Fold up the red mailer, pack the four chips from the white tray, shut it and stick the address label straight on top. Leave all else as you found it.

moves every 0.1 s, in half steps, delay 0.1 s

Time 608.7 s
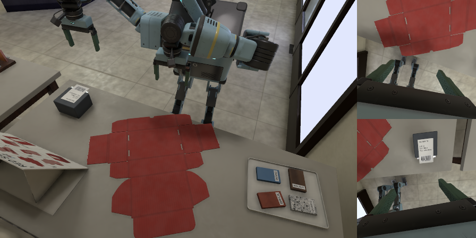C549 R406620458500600501403500526110e413579533 L500631418499600500403499526110e575592411

hold
R500496500 L500494500
R502484501e489498500 L500482500e494506493
R501466503e483490500 L499468502e490502492
R499454502e487478499 L499456502e491488496
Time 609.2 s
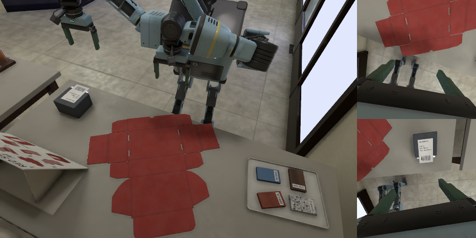C549 R407617458500600501403500526110e412579533 L500628418499600500403499526110e574593411

R499446502e494468498 L500446500498500499500e490480503
R500450500498500499500e496466499 L502450501e492476503
R501458498e496466500 L500458500e497474503
R500460500e496464499 L500460500e497472503
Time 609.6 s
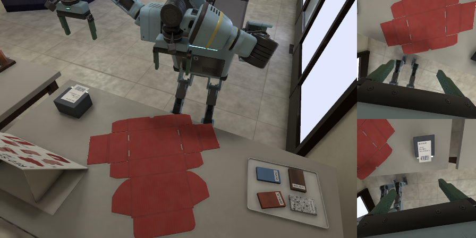C549 R406606458500600500403500526110e411573533 L500617419499600499403500526110e572589411

R500456500e498460499 L498456499e496468505
R500456500e499460497 L500454500e496466505
R500458500e499460497 L499456502e498468506
R498462499e498462499 L500462500e499472504
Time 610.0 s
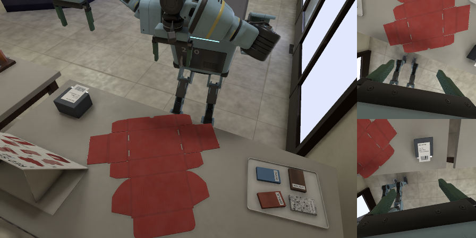C549 R407597458500600500403500525110e410565533 L500608419499600499403500526110e571582412

R498470499502500501500e494464498 L501472498e499476502
R499484497e493476497 L499484497502500501500e500486500
L499498497e501498498
Le499508497
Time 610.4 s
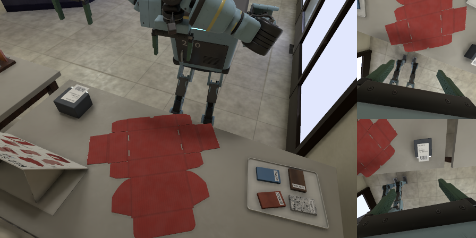C549 R406592458500600501403500525110e409557532 L500603418499600500403499526110e571577412

R500500500
hold
hold
B504499499
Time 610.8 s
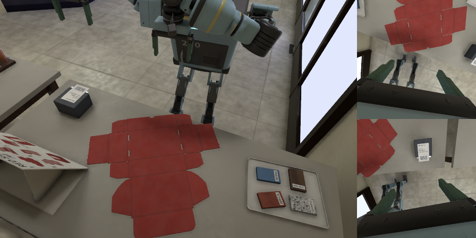C549 R406592458500600501403500525110e409558532 L500603418499600500403499526110e571578412

B516497495
B531495489
B544492484
B551491483
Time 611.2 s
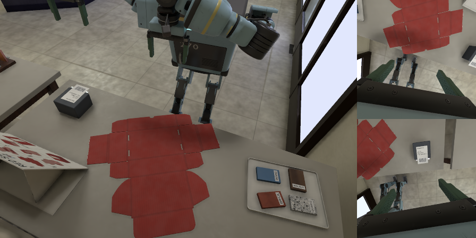C549 R402592454499600500404499528110e406558528 L494603412499600499404499528110e566578406

B552491483
B544492485
B531494489
R503496508 B514497495
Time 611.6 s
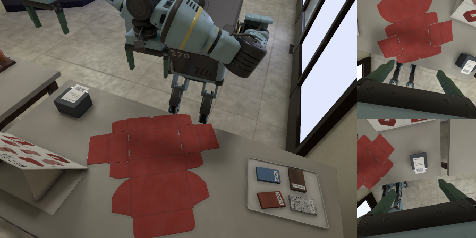C549 R389592440500600501405500532110e398558516 L479603394499600500405499532110e551578385

hold
hold
hold
hold
